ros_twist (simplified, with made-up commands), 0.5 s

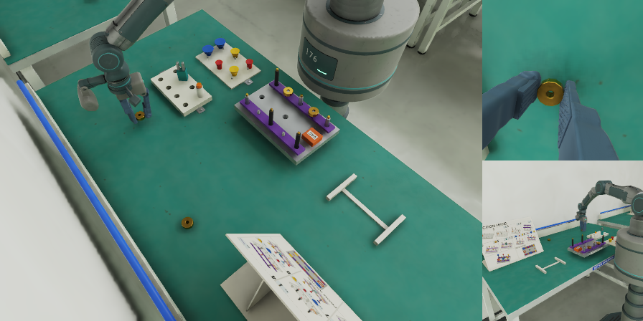R 733 -211 854, 1 0 -100, 97 -25 1, 27. Base. Camera 872 547 1652, -31 -45 -84, -79 61 -3

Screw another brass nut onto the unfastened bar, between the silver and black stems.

twist: {linear: {x: -0.034, y: 0.027, z: 0.052}, angular: {x: 0.00, y: -0.01, z: 0.67}}
gripper: {position: 0.000}
cmd_vel: {linear: {x: 0.000, y: 0.000}, angular: {z: 0.000}}
